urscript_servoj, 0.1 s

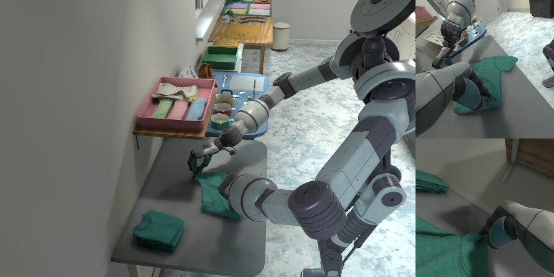R joints 58 39 -77 94 -1 -37 77, 736 -55 781, 30 21 -93, 91 23 35, 0, tips 18 50 153, 30 60 154, 4 60 154. L joints 82 58 -105 107 100 -32 -51, 521 181 796, 0 -2 -100, -11 99 -2, 0, tips 22 -46 154, 30 -63 155, 6 -59 154. Torso joints 537. Base. Camera 456 1285 1892, 13 -82 -56, -99 -15 -1
servoj([1.0160, 0.6780, -1.3505, 1.6485, -0.0131, -0.6383, 1.3396]) # right
rq_move(255) # right
set_thumb([0.018, 0.050, 0.153]) # right
set_index([0.030, 0.060, 0.154]) # right
set_middle([0.004, 0.060, 0.154]) # right
servoj([1.4319, 1.0179, -1.8363, 1.8655, 1.7379, -0.5526, -0.8931]) # left
rq_move(255) # left
set_thumb([0.022, -0.046, 0.154]) # left
set_index([0.030, -0.063, 0.155]) # left
set_middle([0.006, -0.059, 0.154]) # left
set_torso([0.537])
set_base([0.000, 0.000, 0.0000])

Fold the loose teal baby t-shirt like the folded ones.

servoj([1.0156, 0.6781, -1.3503, 1.6496, -0.0142, -0.6393, 1.3397]) # right
set_thumb([0.025, 0.082, 0.139]) # right
set_index([0.028, 0.039, 0.144]) # right
set_middle([0.006, 0.051, 0.149]) # right
servoj([1.4330, 1.0422, -1.8239, 1.8719, 1.7594, -0.5695, -0.9202]) # left
set_thumb([0.026, -0.082, 0.139]) # left
set_index([0.028, -0.039, 0.144]) # left
set_middle([0.007, -0.050, 0.149]) # left
set_base([0.000, 0.000, 0.0001])
